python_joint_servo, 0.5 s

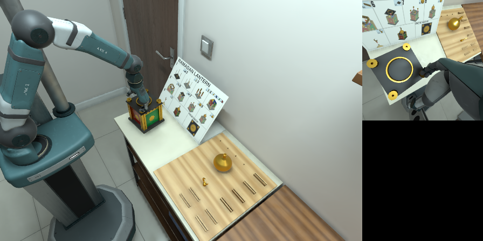R joints -89 26 109 45 71, 35 464 204, -57 -17 -80, 76 24 -60, 77, tips 15 -1 124, 23 89 126, 6 92 125. Torso joints 738. Base. Camera 763 68 943, -49 48 -73, 68 74 3
arm.servo_j([-1.546, 0.449, 1.900, 0.787, 1.247])
arm.gripper.move(0.077)
arm.move_thumb(0.015, -0.001, 0.124)
arm.move_index(0.023, 0.089, 0.126)
arm.move_middle(0.006, 0.092, 0.125)
torso.move(0.738)
base.move(0.000, 0.000, 0.000)

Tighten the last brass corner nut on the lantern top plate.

arm.servo_j([-1.580, 0.470, 1.886, 0.787, 2.378])
arm.gripper.move(0.089)
arm.move_thumb(0.015, 0.000, 0.124)
arm.move_index(0.026, 0.108, 0.122)
arm.move_middle(0.007, 0.099, 0.126)
